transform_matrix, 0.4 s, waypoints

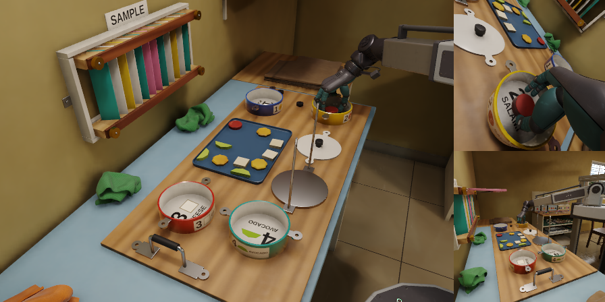R 367 -568 42, -1 1 -100, 99 16 -1, 50, tips 15 14 122, 24 79 123, 6 79 123, -8 31 75, -18 31 68. Base. Camera 629 539 640, 8 -81 -58, -100 -8 -2
matrix: -0.155 0.988 -0.007 0.367 0.988 0.155 0.005 -0.568 0.006 -0.006 -1.000 0.042; gripper: 0.050; thumb: 0.015 0.014 0.122; index: 0.024 0.079 0.123; middle: 0.006 0.079 0.123; ring: -0.008 0.031 0.075; little: -0.018 0.031 0.068
base: 0.000 0.000 0.000

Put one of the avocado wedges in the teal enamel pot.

matrix: -0.151 0.989 -0.007 0.370 0.989 0.151 0.005 -0.566 0.006 -0.006 -1.000 0.065; gripper: 0.048; thumb: 0.015 0.016 0.122; index: 0.024 0.078 0.123; ring: -0.008 0.031 0.077; little: -0.018 0.032 0.071
